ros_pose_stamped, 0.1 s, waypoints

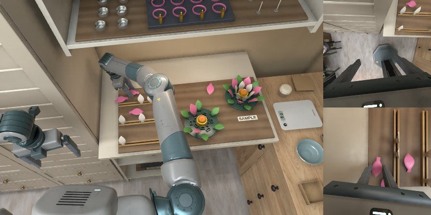R 754 -161 27, -9 -27 -96, -95 30 0, 38. L 344 141 322, 0 0 -100, 0 -100 0, 128. Base. Camera -17 -174 1120, 50 -10 -86, -26 -97 -4
right_pose: {position: {x: 0.7545, y: -0.1613, z: 0.0269}, orientation: {x: 0.585, y: -0.798, z: 0.084, w: 0.117}}
right_gripper: {position: 0.0384}
left_pose: {position: {x: 0.3436, y: 0.1408, z: 0.3219}, orientation: {x: 1.000, y: 0.000, z: -0.001, w: 0.000}}
left_gripper: {position: 0.1280}
base: {forward: 0.0000, left: 0.0000, turn_left: 0.000}

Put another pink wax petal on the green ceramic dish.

right_pose: {position: {x: 0.7494, y: -0.1661, z: 0.0752}, orientation: {x: 0.586, y: -0.798, z: 0.084, w: 0.114}}
right_gripper: {position: 0.0364}
left_pose: {position: {x: 0.3437, y: 0.1411, z: 0.3219}, orientation: {x: 1.000, y: 0.000, z: 0.000, w: 0.000}}
base: {forward: -0.0008, left: -0.0004, turn_left: 0.000}
